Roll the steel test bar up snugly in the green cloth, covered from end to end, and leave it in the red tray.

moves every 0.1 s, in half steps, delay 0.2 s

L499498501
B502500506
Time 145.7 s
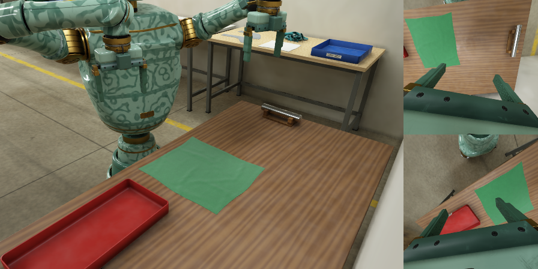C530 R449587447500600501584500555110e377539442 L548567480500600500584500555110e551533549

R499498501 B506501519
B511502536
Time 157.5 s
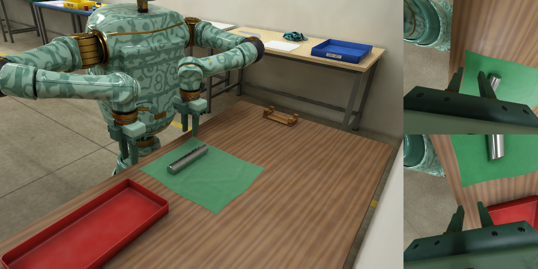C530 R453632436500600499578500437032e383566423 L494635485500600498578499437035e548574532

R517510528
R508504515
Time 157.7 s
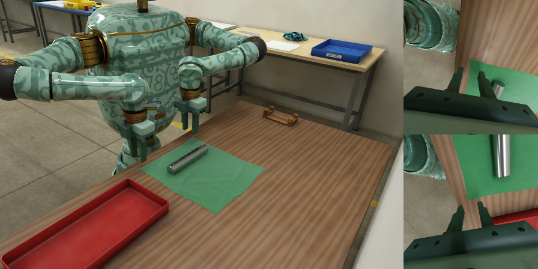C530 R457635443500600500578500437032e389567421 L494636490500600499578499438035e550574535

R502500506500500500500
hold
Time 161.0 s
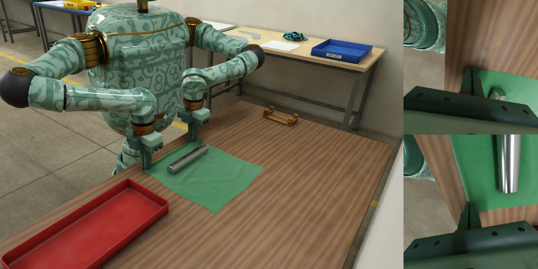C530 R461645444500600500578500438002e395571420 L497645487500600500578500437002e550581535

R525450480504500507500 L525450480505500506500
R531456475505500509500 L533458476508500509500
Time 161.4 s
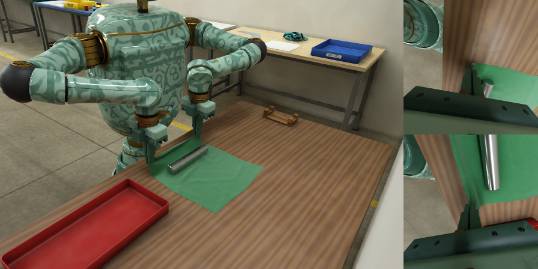C530 R465635441498600502578503438002e398567420 L501635483498600501578502437002e551575535

R543490467510500515500 L542490466511500512500
R540508467510500515500 L542508469510500515500
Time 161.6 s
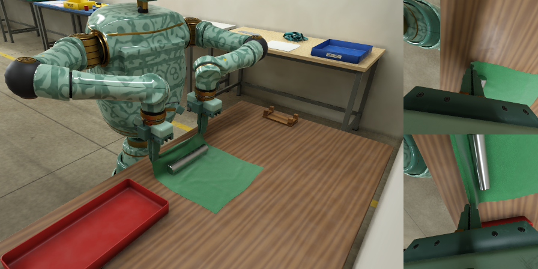C530 R469631437494600505578508438002e403564420 L505631480494600505578508438002e551573536

R539518468510500515500 L540518470510500515500
R533526474509500513500 L533526474511500512500
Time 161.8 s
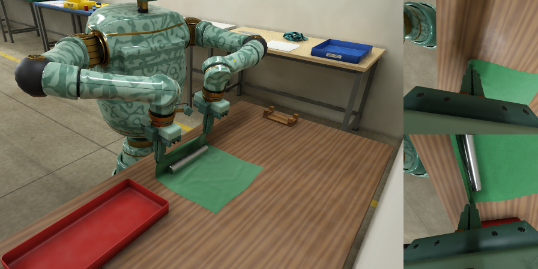C530 R474630434489599509577515438002e409563420 L509630476489599509577514438002e550573535

R527530479508500512500 L527532479509500510500
R521532484508500512500 L521534484509500513500
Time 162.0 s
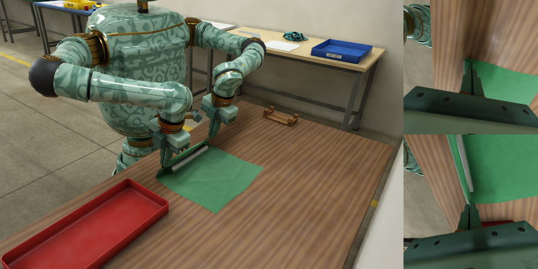C530 R478632430483598514576522439002e417564421 L514632473483598514576522439002e549575533

R513532488508500512500 L516532488509500510500
R506530495 L506530495
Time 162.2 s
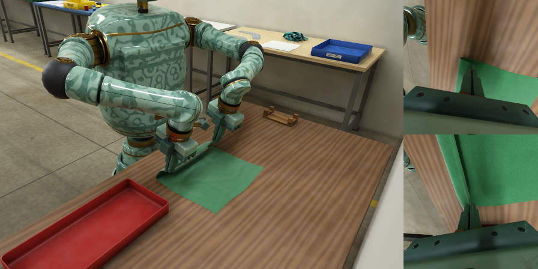C530 R481635428478596517575528440002e423565422 L517635471478596517575528440002e546578531

R496526501501500501500 L496526501
R488516508 L490516509500500500500
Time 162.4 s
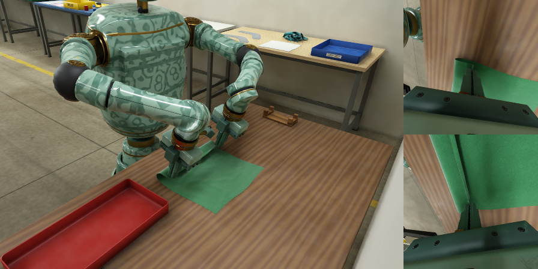C530 R483639427474594521574533441002e428567423 L519639469474594521573534441002e544581529

R487508512 L488508513
L491504508
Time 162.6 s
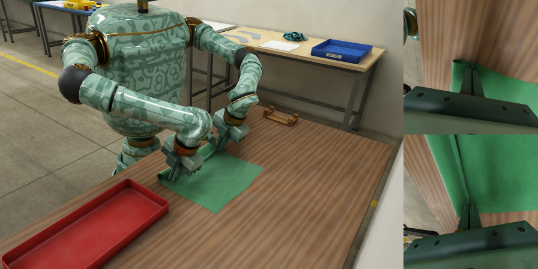C530 R483642426473594521573534441002e429569423 L519642469474594522573534441002e543582528

R499500501500500500516 L497500503500500500516
R500498494 L504496502
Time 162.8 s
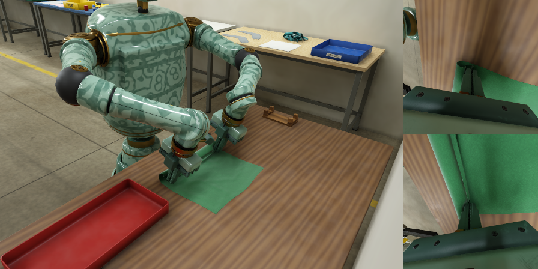C530 R482643428473594521573534441002e427570423 L517643470474594521573534441002e544583529

R501490492 L508490501
R505472490496500496500 L511472498496500496500
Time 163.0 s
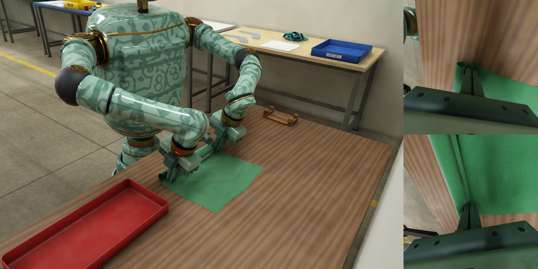C530 R481643428473594521573534441010e427570423 L517643470474594521573534441005e544583529

R506456492492500491500 L514454501492500491500
R505450506488500487500 L519444515489500488500
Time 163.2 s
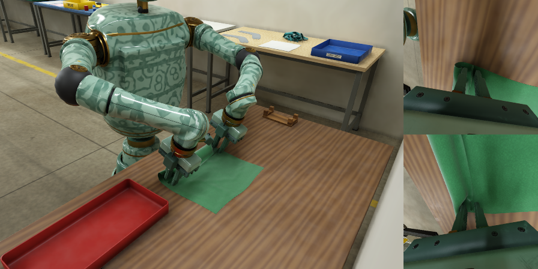C530 R482642427473594521573534441018e427569423 L518642470474594521573534441018e544583530

R506454524488500484500 L522444531490500485500
R506472549490500485500 L526454557490500485500
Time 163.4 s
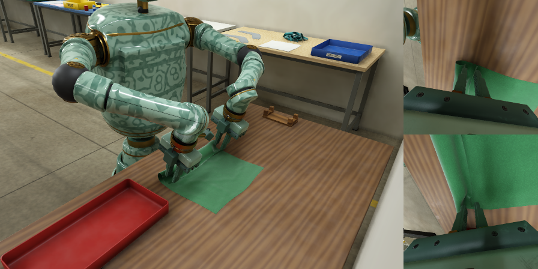C530 R482638425477595519574530440018e426567422 L520637470477595519574530440018e546580531

R504492568489500488500 L529466581489500488500e559480584
R505502578489500488500 L531472593489500488500e555484593
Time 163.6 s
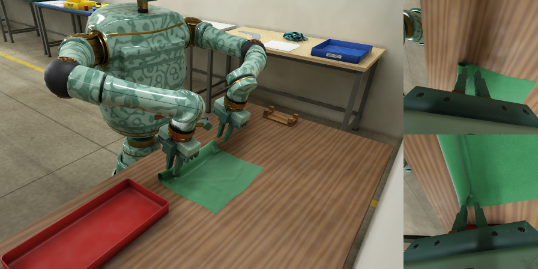C530 R483633428483597514576522439018e422564422 L522631473482597514576523439018e550575535

R507502580492500488500 L528472592492500488500e546480591
R504504580492500488500 L527472591492500488500e537478590
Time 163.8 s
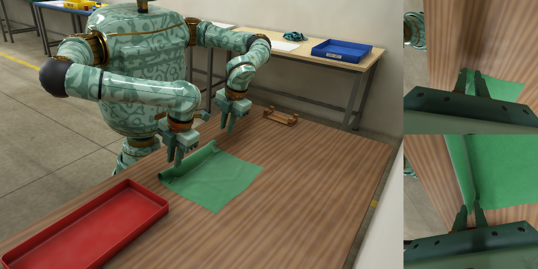C530 R484632435487599510577516438018e420564421 L525628481487599510577516438018e557573544

R502504578492500488500 L529472590492500488500e530480591
R504502568492500488500 L525476577494500490500
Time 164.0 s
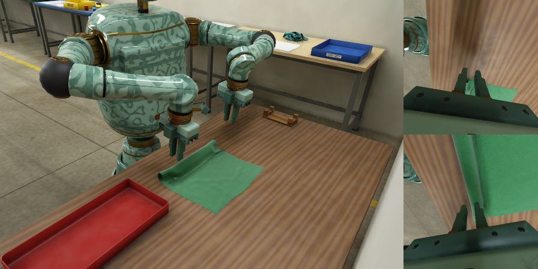C530 R485632443492599506578511438018e420565421 L529625491492599506578510438018e562571554

R504500555495500491500 L518482559496500493500
R499500533 L509490535
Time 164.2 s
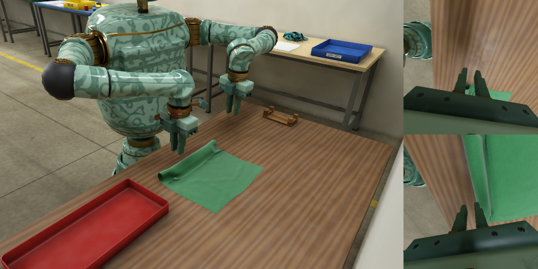C530 R485633452496600503578505438018e422566422 L532622501496600502578504437018e566569564

L502496511501500499500
R500500500500500500500 L500500500
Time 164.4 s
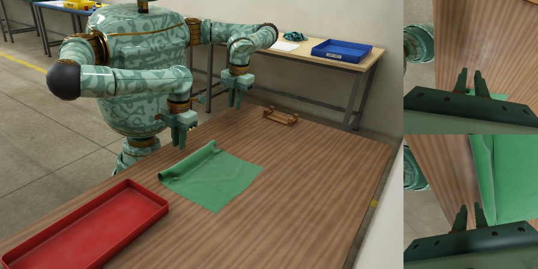C530 R485633458500600500578500437018e424566422 L534620507499600499578500437018e567567571

hold
hold
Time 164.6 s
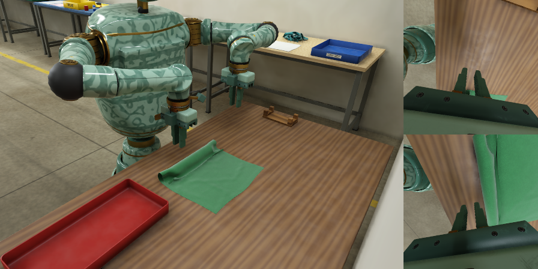C530 R485633460500600500578500437018e424566422 L534619509500600500578500437018e567567573

hold
R500520500
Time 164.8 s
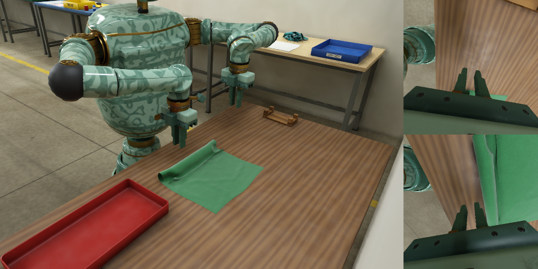C530 R485633459500600500578500437018e425566422 L534619509500600500578500437018e567567573

R501542499
R501548499
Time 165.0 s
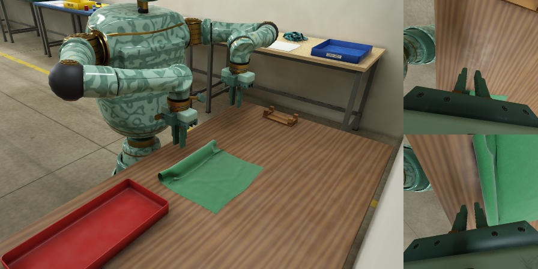C530 R485633460500600500578500437018e425566422 L534619509500600500578500437018e567567573

R503542497
R513518488
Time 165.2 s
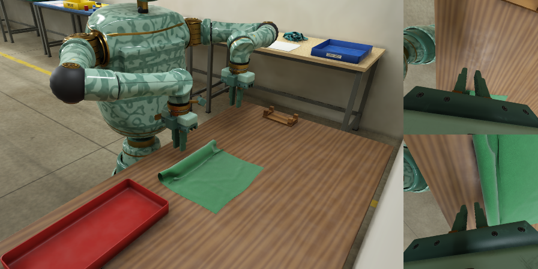C530 R486637459500600500578500437018e425569422 L534619509500600500578500437018e567567573

R527492479
R534478475
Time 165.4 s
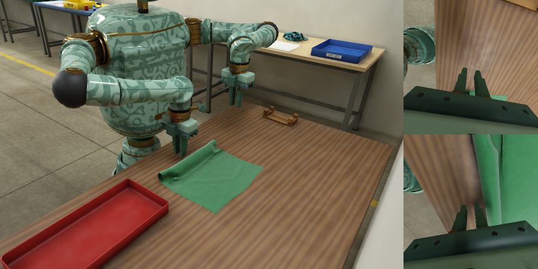C530 R486642459500600500578500437018e426572422 L534619509500600500578500437018e567567573

R536474471
R537478470
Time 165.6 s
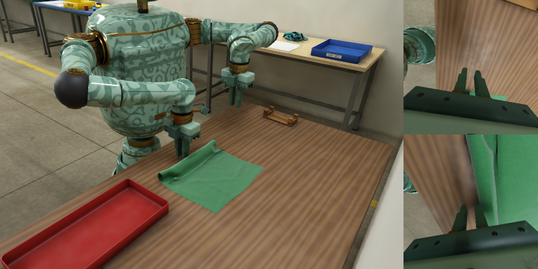C530 R489642457499600500578501437017e427571423 L534619509500600500578500437018e567567573

R540484470
R540494467
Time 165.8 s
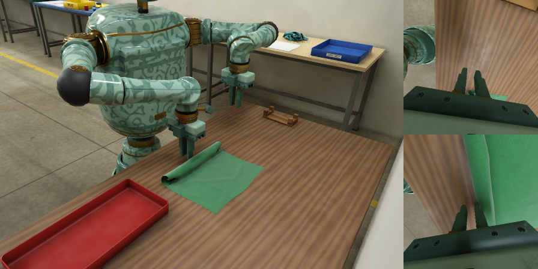C530 R492639454500600500578501437018e429570423 L534619509500600500578500437018e567567573

R537498470
R525488480
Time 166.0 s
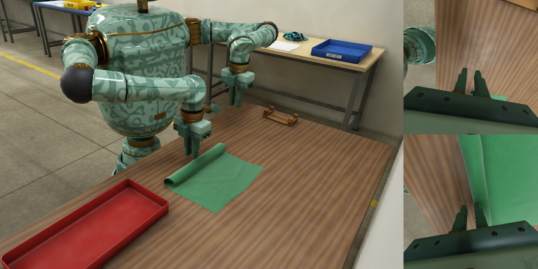C530 R497637450500600500578500437018e431568424 L534619509500600500578500437018e567567573

R512478492
R503480497
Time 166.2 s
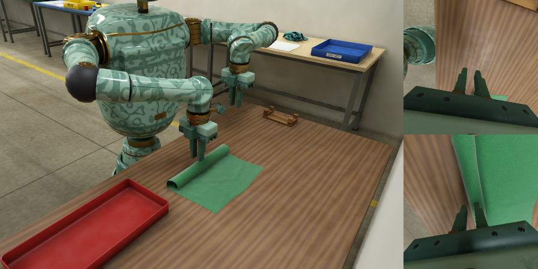C530 R501637447500600500578501437018e434568425 L534619509500600500578500437018e567567573

hold
hold
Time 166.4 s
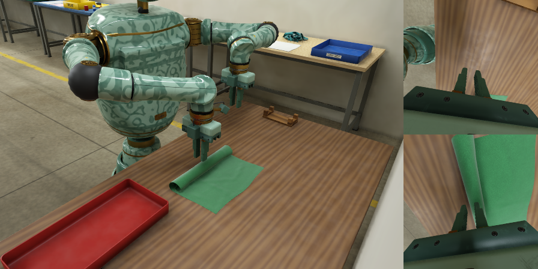C530 R503635446500600500578501437018e435567425 L534619509500600500578500437018e567567573

hold
R499500501
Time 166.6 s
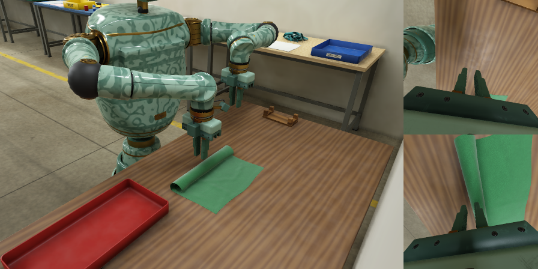C530 R503634446500600500578500438018e434566425 L534619509500600500578500437018e567567573

hold
R497500500
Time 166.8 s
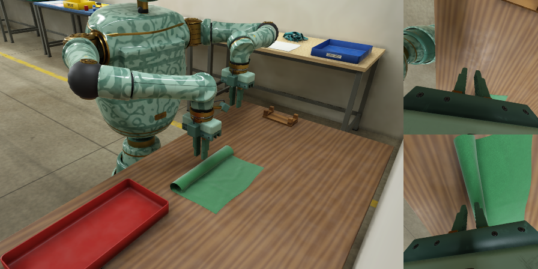C530 R503634446500600500578500437018e434566425 L534619509500600500578500437018e567567573

hold
R499500501
hold
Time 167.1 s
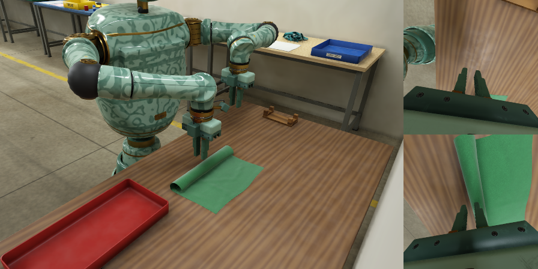C530 R503634446500600500578500437018e434566425 L534619509500600500578500437018e567567573

hold
R476498518496500496500
R455500534492500491500
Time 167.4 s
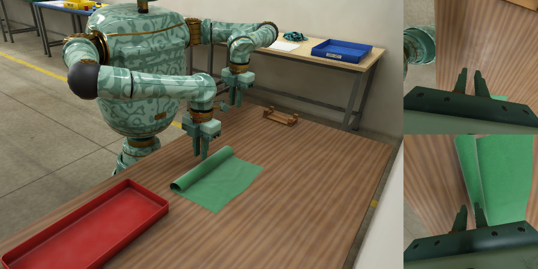C530 R502634446500600500578500437018e434566425 L534619509500600500578500437018e567567573

R457518533493500493500
R475538520496500496500
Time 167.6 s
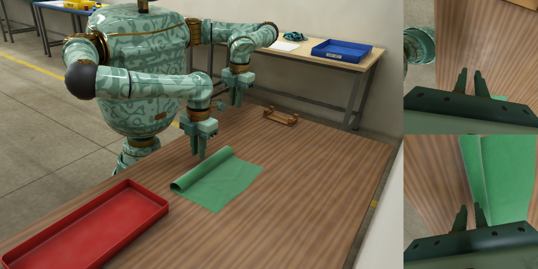C530 R499634448502600498578497437018e433566425 L534619509500600500578500437018e567567573

R500544503
R518536487
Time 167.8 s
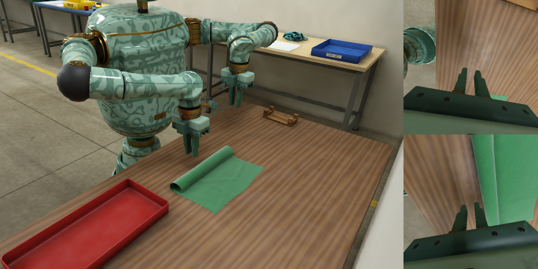C530 R495637451505600496578494438018e429567423 L534619509500600500578500437018e567567573

R527510479
R530490476
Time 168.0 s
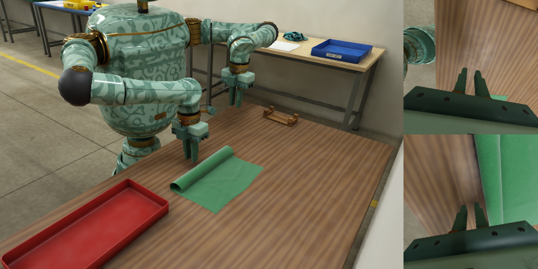C530 R496642451505600495578493438018e429570423 L534619509500600500578500437018e567567573

R531478475
R533476474
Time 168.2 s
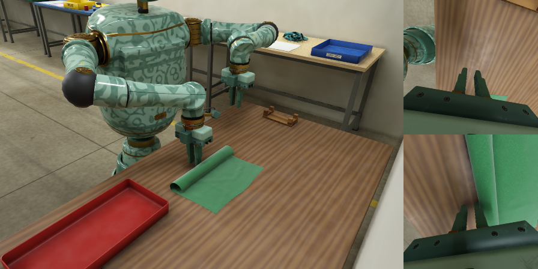C530 R499642448505600495578493438017e431571424 L534619509500600500578500437018e567567573

R536480474
R537486472
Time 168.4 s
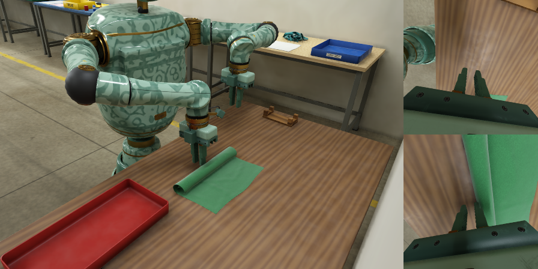C530 R503640445505600495578493438018e433570425 L534619509500600500578500437018e567567573

R536492471
R534496472
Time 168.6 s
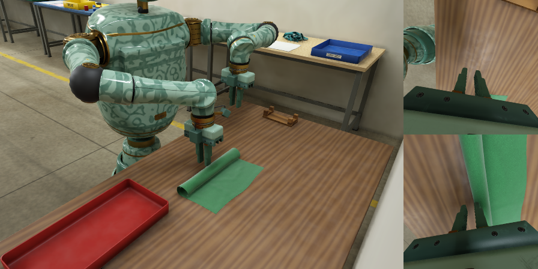C530 R507638442505600496578493438018e435569425 L534619509500600500578500437018e567567573

R524488482
R506478495
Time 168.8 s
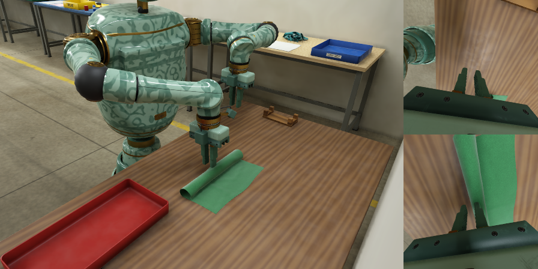C530 R510637439505600496578493438018e438568427 L534619509500600500578500437018e567567573

R478480517496500496500
R455494534495500491500
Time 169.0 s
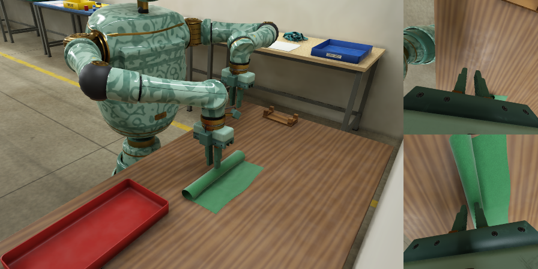C530 R513636437505600496578493438018e440568428 L534619509500600500578500437018e567567573

R454516535495500491500
R467534526495500494500
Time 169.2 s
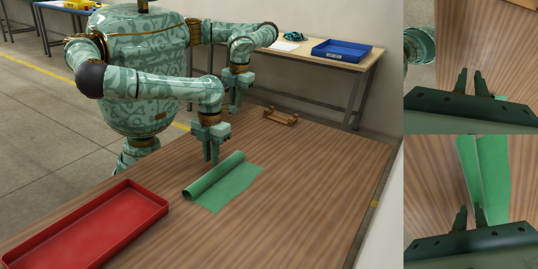C530 R510634440507600494578491438018e438567427 L534619509500600500578500437018e567567573

R494540505
R516536488
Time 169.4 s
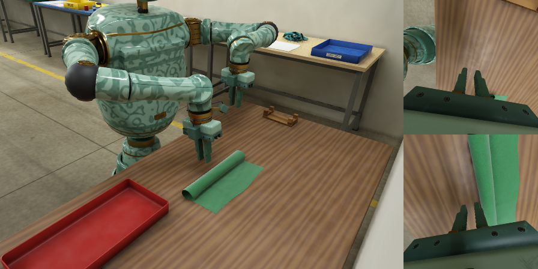C530 R505637444510599492577487438018e433567425 L534619509500600500578500437018e567567573

R528512478
R531488475
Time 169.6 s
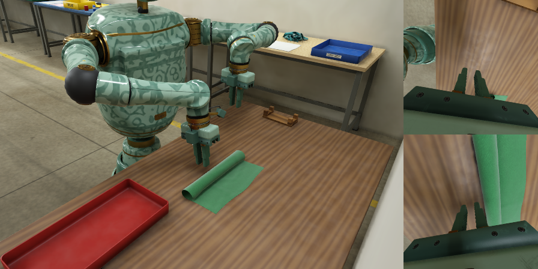C530 R505641443511599491577486438018e432570424 L534619509500600500578500437018e567567573

R534478472
R539480471
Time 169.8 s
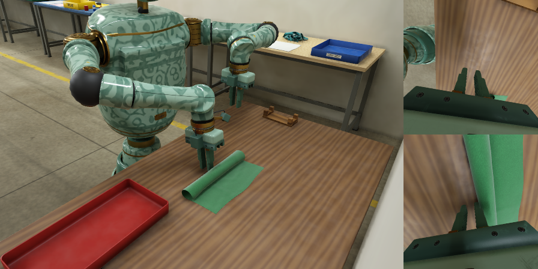C530 R508642441510599491577487438017e435571425 L534619509500600500578500437018e567567573

R540484470
R539488468
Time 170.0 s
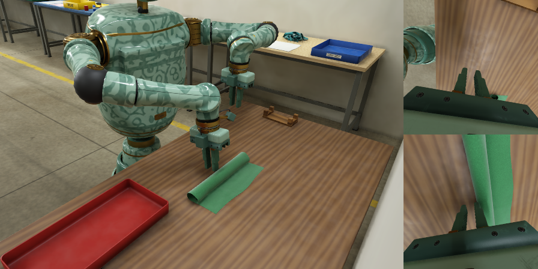C530 R512640438510599491577486438018e437570426 L534619509500600500578500437018e567567573

R540496467
R542498469
